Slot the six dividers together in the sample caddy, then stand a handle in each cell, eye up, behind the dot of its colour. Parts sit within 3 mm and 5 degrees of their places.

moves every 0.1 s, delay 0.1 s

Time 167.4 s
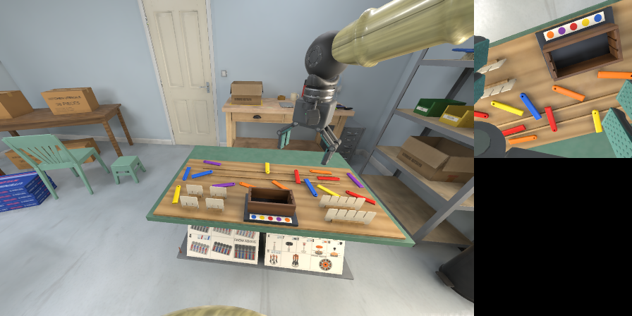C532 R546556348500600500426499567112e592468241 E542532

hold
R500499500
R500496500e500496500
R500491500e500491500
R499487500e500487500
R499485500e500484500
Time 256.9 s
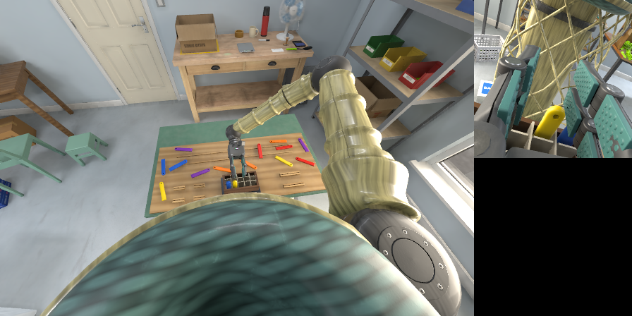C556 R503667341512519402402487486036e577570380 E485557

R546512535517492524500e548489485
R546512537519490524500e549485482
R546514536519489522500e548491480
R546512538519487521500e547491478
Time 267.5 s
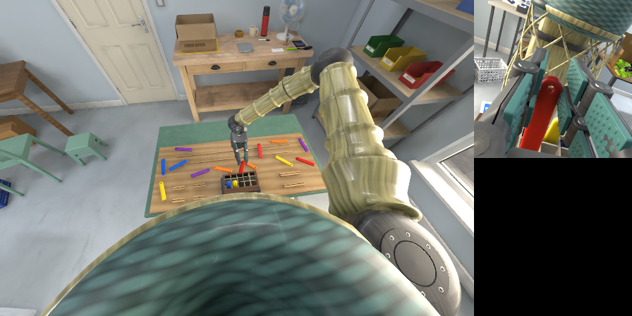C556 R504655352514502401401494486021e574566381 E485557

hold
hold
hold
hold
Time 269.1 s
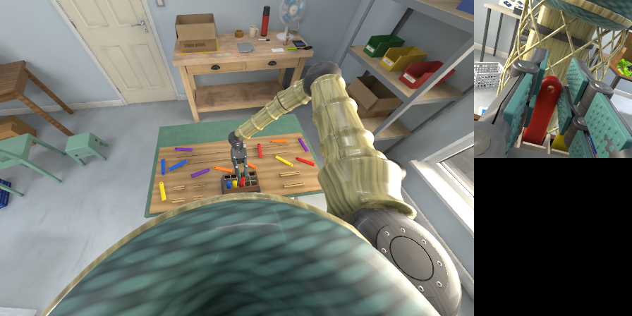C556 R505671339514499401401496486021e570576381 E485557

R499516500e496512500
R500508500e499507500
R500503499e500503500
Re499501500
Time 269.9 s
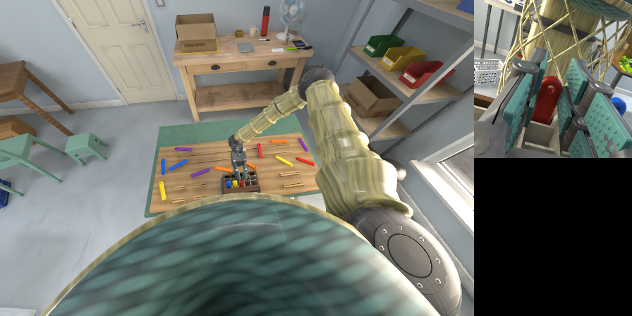C556 R505677339514500401401496486021e568581382 E485557

R500500499500500500505
hold
hold
hold
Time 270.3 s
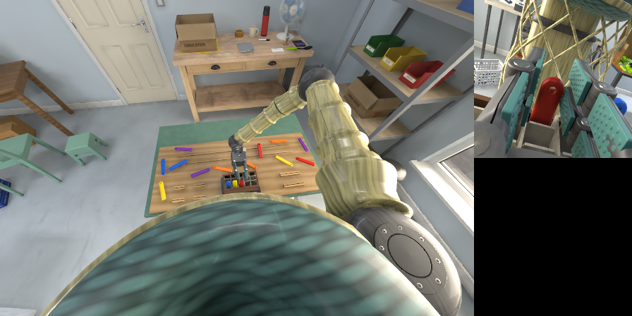C556 R505677339514500401401496486026e568581382 E485557

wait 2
R500493500
R500486500
R500478500
R499474500500500501510e511482499
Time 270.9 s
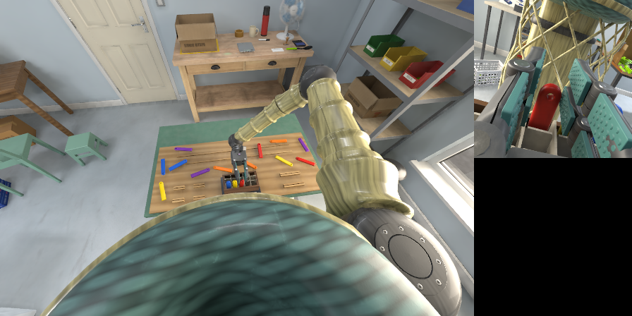C556 R505674339514500401401496486026e569579382 E485557

R496482502503500504500
R491493504506499509500
R484504509511498517500
R478511512517496525500
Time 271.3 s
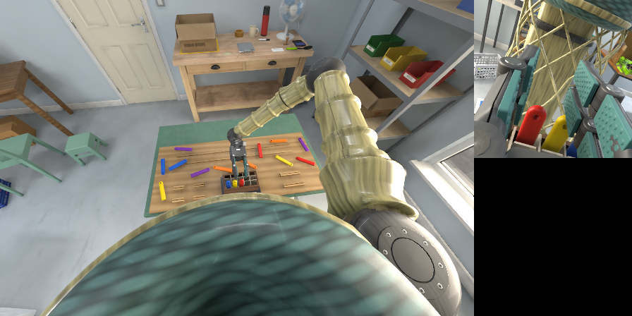C556 R503666340514506401402489485036e572572381 E485557

R473514514521493530500
R470516516523490533500e503495500
R469517517524487533500e502494499
R469517518525484532500e499492500
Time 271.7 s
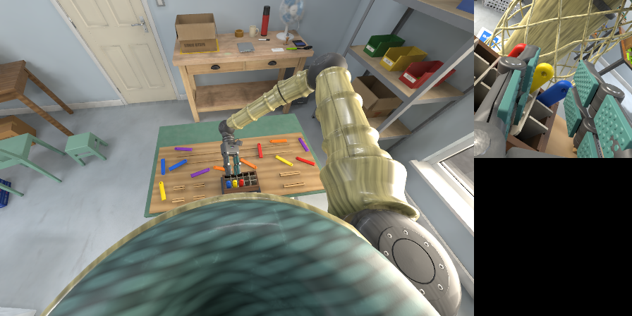C556 R492673346514540409416456468036e572570381 E485557

R469517518526481530500
R468515519526478528500
R468517518527475524500e483487502
R469516518527474521500
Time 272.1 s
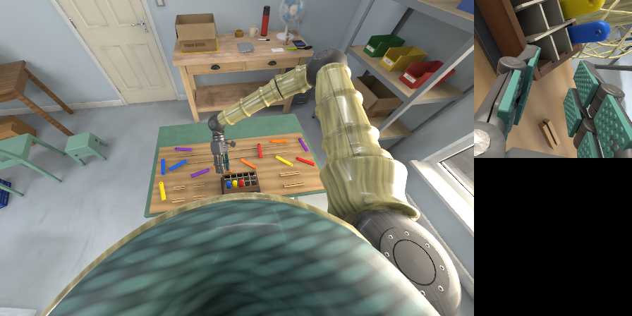C556 R478680354510575435456445429036e568566382 E485557

R469516519527472519500
R469515519527471516500e470483501
R472513516525472512500e467483500
R477512514522476508500e467485499
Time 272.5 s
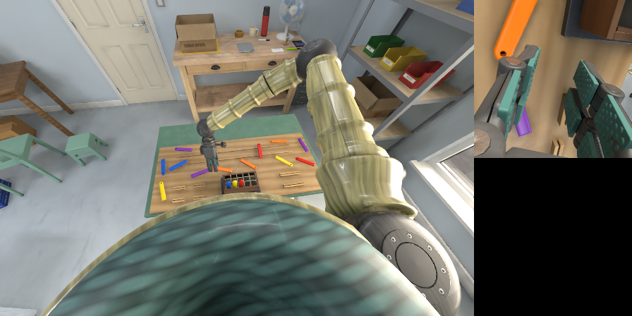C556 R464687363504596473505473404036e557560382 E485557

R484508510517483504500
R491505506511490502500
R497502503505495501500
hold
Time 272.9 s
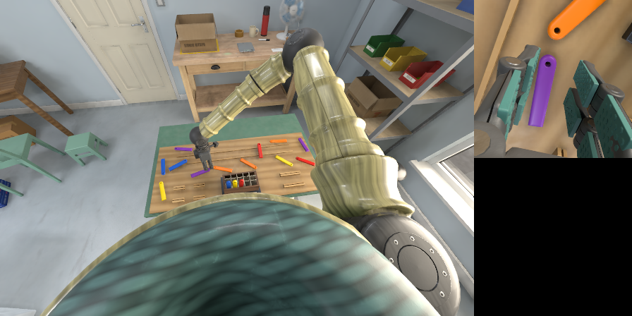C556 R457691367500600499533499406036e546554382 E485557

hold
hold
hold
hold
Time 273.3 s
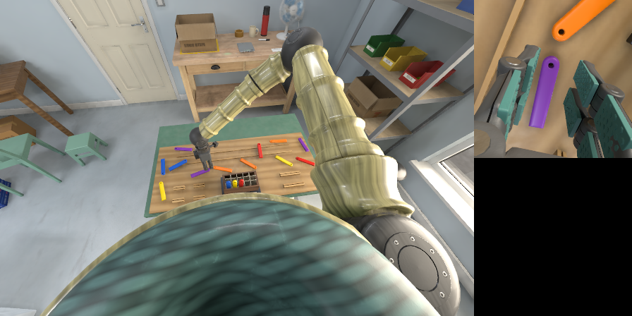C556 R457691367500600500534500406036e545554382 E485557

R500501500
hold
hold
hold
R499505499500498500500
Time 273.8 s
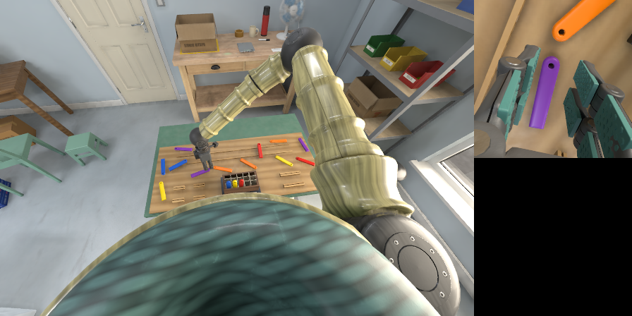C556 R457691367500600500534500406036e545554382 E485557

R498511499500496500500
R498520499500496500500e492515501
R498525499500497500500e491520501
R499524499500498500500e492519501
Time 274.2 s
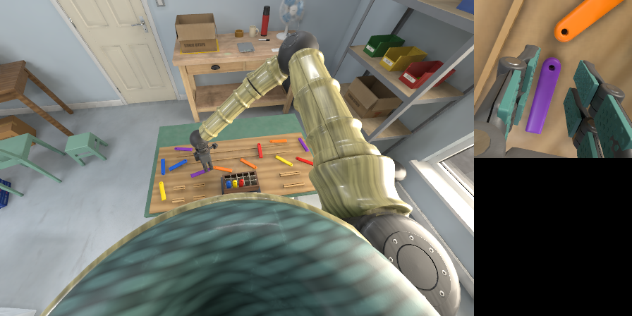C556 R456696367500600500539500408036e543557382 E485557

R499518500e495514501
R499510500e498507501
R500504499e498504500
R500501500500500500464e501501500
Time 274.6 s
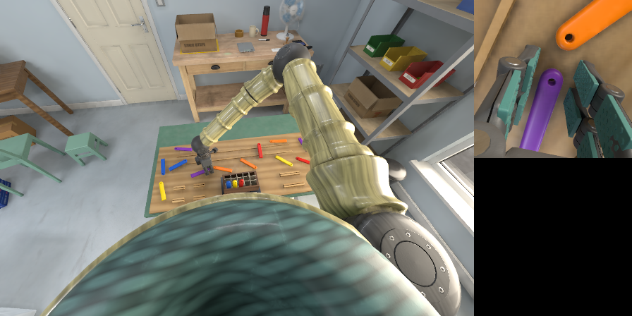C556 R456705367500600499540500408036e541564383 E485557

hold
R500501500
hold
hold
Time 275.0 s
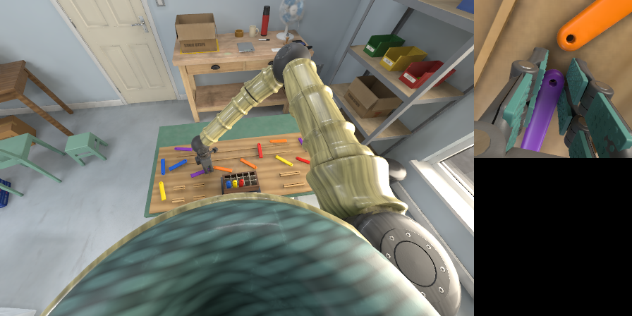C556 R456704367500600500540500408021e541563383 E485557

hold
R500495499
R500487499
R502475500499502500500e509482499
R505467499496505499500e517482499
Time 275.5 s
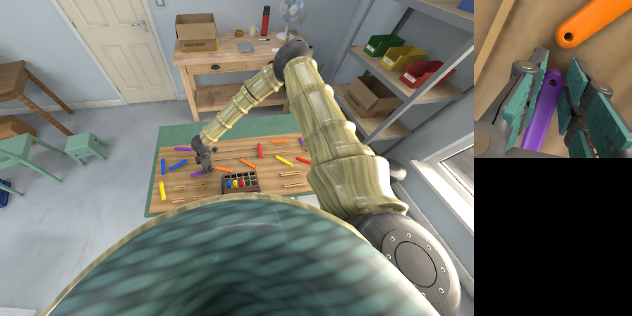C556 R456701367500600500540500408021e541561382 E485557

R512469498491511498500e528489500
R520476498485517496500
R528479498480523493500
R533479497476527489500e540512499
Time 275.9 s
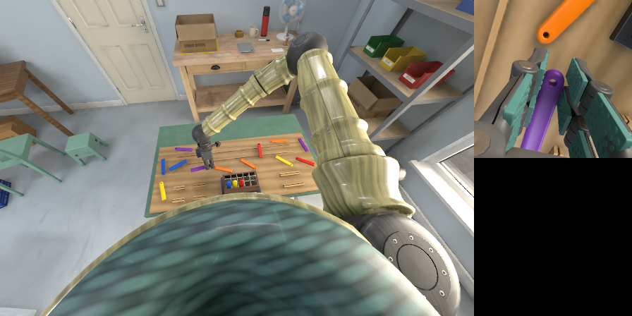C556 R461689367502599487525487404021e552556383 E485557

R534478496474528486500e538514498
R535478496474528483500e532511497
R535478497475527480500e525508497
R535477497475525478500e517508498
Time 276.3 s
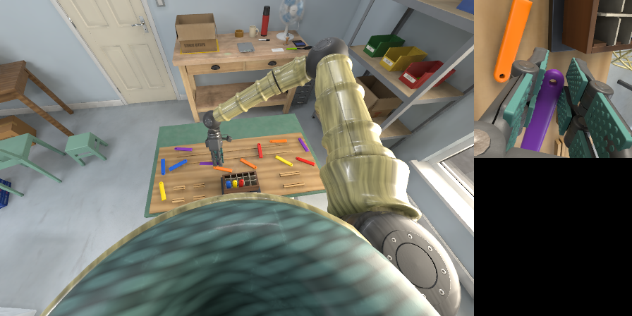C556 R475679365507587451480453414021e568560381 E485557

R534478496476522475500e513505498
R535477496476520473500
R535477497476518471500
R535477498476516469500
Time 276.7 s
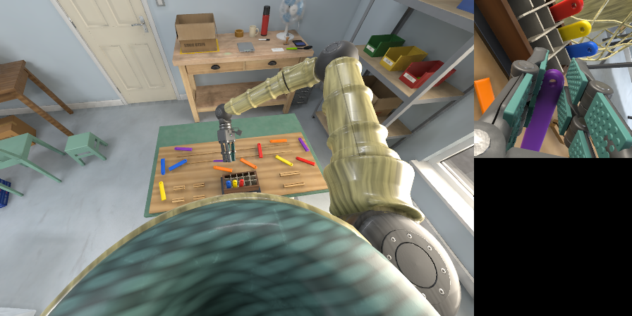C556 R490669363511561421436444448021e575561380 E485557

R534478497477512467500e498506501
R531479494477509467500
R526483485479506470500
R521488477482504473500
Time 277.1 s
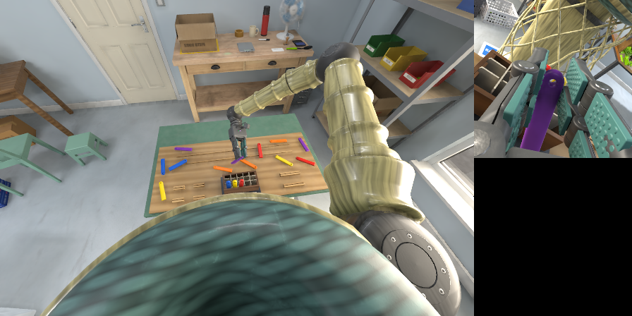C556 R505660362513525404407469479021e575562380 E485557

R513493477487501480500
R506497482492500488500
R502499491496500494500
hold
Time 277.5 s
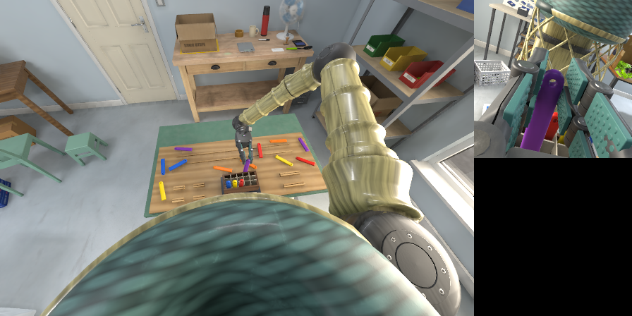C556 R511656353514501401401495486021e573563381 E485557

hold
R501500494e506501499
R502500486
R503501477
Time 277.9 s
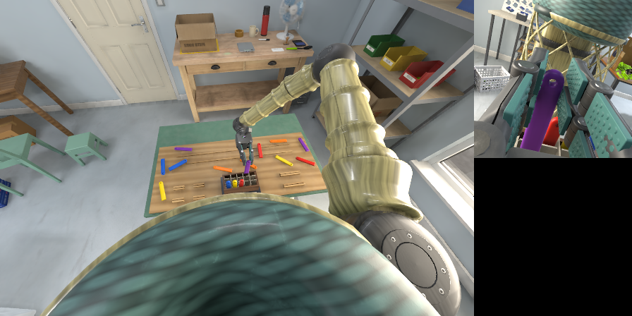C556 R512656351514499401401496486021e574563381 E485557

R503503473501500500500
R503509477
R502517486e502512500
R501527494
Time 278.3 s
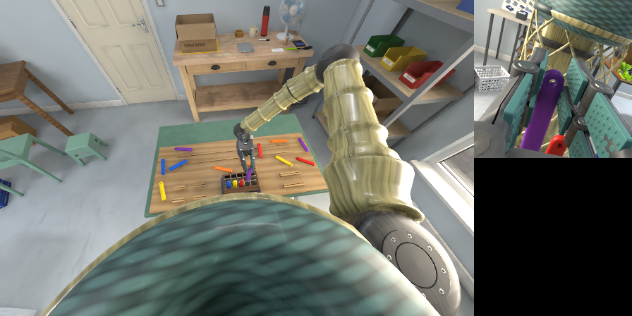C556 R513658341514500401401496486021e576563381 E485557

R500533499
R499532500
R499528499
R500521499e497518500
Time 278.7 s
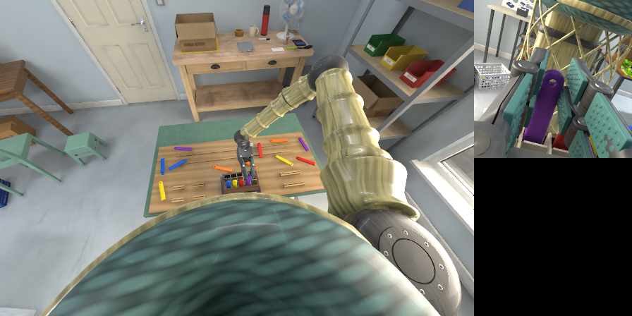C556 R513670340514499401401496486021e572572381 E485557

R500515499e497513500
R500509500e497506500
R499503500e499503500
hold
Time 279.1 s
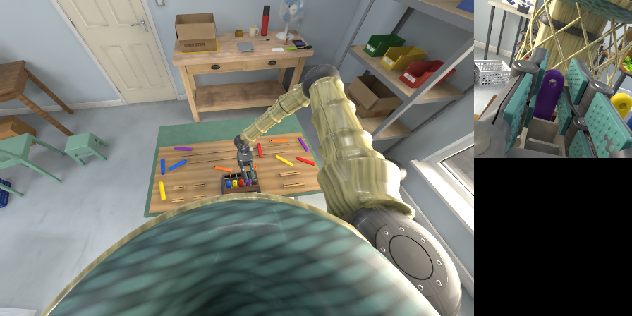C556 R513678340514500401401496486021e570578381 E485557

hold
hold
R500501500500500500510
R500501499500500500505
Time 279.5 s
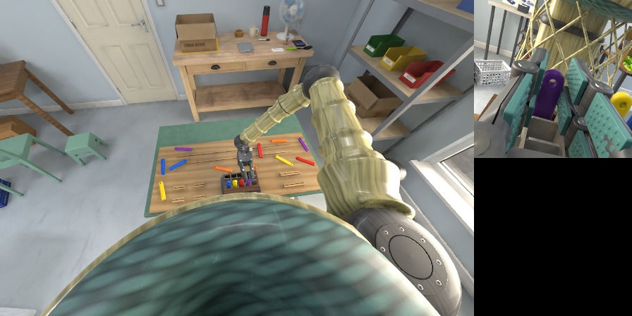C556 R513678340514500401401496486021e571579381 E485557

hold
R499499500
hold
hold
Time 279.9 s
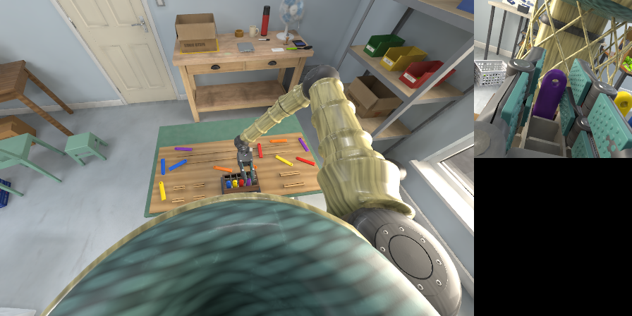C556 R513678340514500401401496486026e571579381 E485557

hold
R500493500
R500486500
R500478499
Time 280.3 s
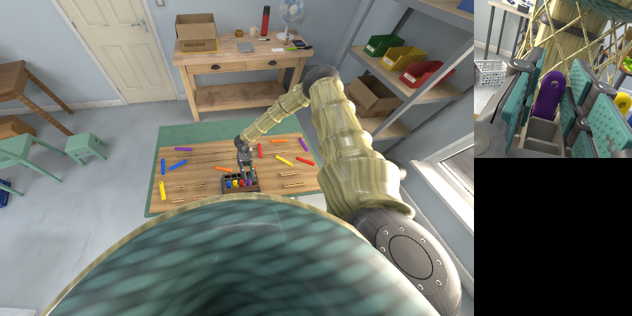C556 R513677340514500401401496486026e571578381 E485557

R500474500501500500510
R501481503504500503500
R503492506508500506500e514484497
R507502511515499511500e521483495
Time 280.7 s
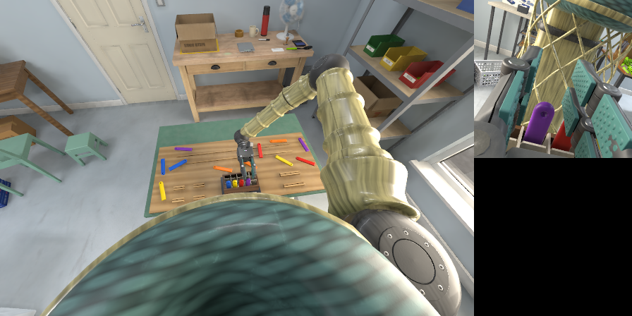C556 R513668340514503401401495486037e574569381 E485557

R509507517522498515500e525476493
R511510521527496518500e528472491
R511511522530493520500e532471488
R511511523531491520500e532470486
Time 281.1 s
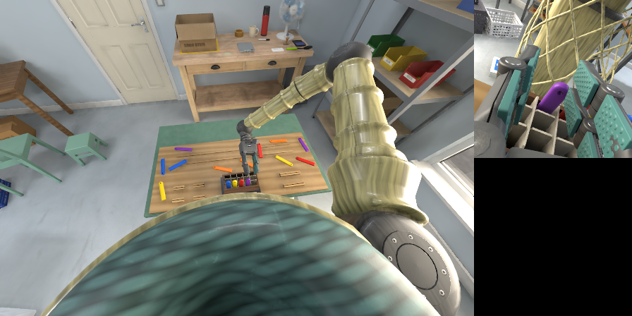C556 R517671347513535407404479479036e585560378 E485557

R512511524532490518500e532469484
R512510525533488517500e530470483
R512510525532486516500e527472483
R512511524533485513500e522473484
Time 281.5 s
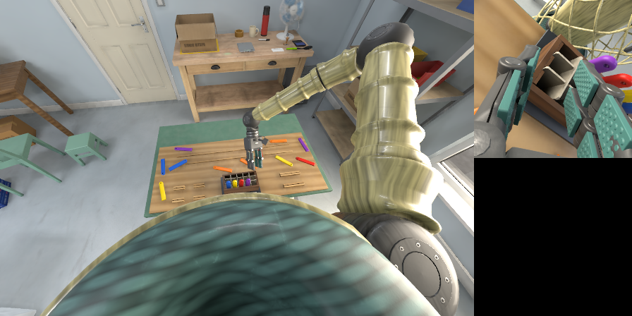C556 R522676358509577436417470452036e598547371 E485557

R511513523533485511500e513475487
R508520519529486509500e500481494
R505526513525487506500e477480504
R503524508519490503500e470486509
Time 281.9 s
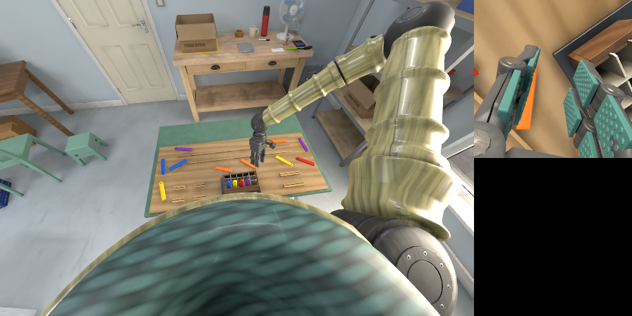C556 R527683368502598479436486425036e604537366 E485557

R501517503512494501500e482497507
R501510500506497501500e495504503
Re499503501
R501501500
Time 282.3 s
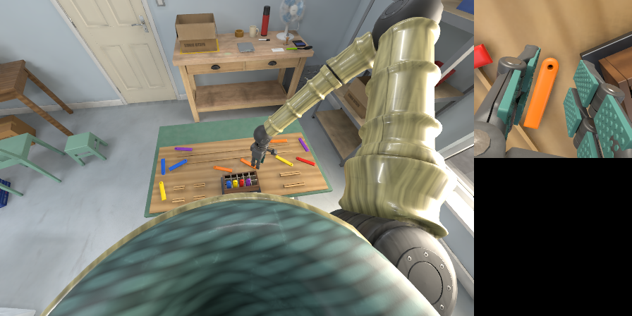C556 R528690369499600499445499417036e597534369 E485557

R499501500
hold
hold
hold
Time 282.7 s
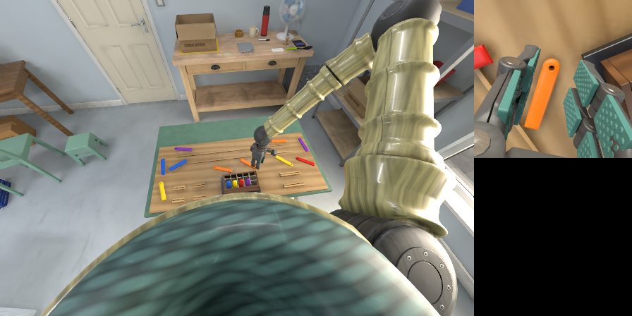C556 R528691369499600499445499417036e597535369 E485557

R500499500
hold
hold
hold
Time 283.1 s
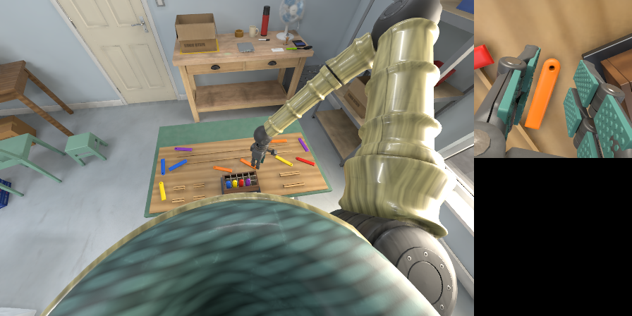C556 R527691369499600499445499417036e597535369 E485557

hold
R500505500500500500492
R500511499
R500519499
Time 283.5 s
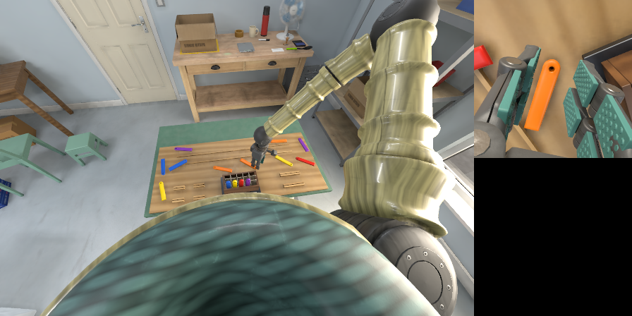C556 R527692370499600499445499417030e596535369 E485557

R500526499
R499525499
R499519500
R499510499
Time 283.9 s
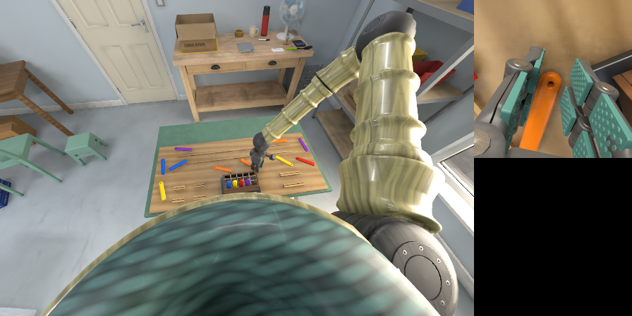C556 R527703369500600499445499417028e593543372 E485557

R500503499
R500500500500500500472
R500500500
hold
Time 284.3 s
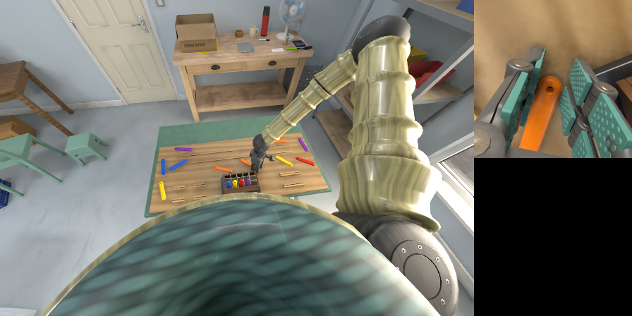C556 R527704369500600499445499417022e592545373 E485557

hold
hold
hold
R500494500e503496498
R500486500e507491495
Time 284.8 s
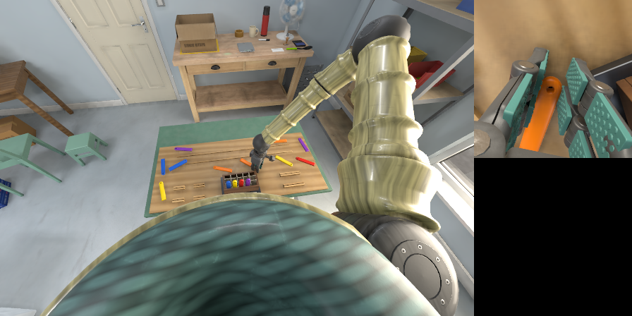C556 R527704369499600499445499417021e592545373 E485557

R499474499498501499500
R498466498495503499500e504473491
R497468498489506497500e511483491
R496474497484509496500e512495494
